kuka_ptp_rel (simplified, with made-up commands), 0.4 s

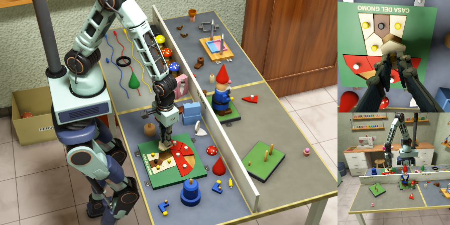R joints 43 24 -7 128 6 29 -72, 271 -281 107, -1 1 -100, -31 95 1, 13. Torso joints 391. Base. Camera -72 -1471 1441, 21 69 -69, 95 -30 -2

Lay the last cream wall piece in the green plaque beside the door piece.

PTP_REL {A1 1.51, A2 4.31, A3 0.99, A4 0.17, A5 1.30, A6 -4.73, A7 -0.97}
GRIP(0.0)
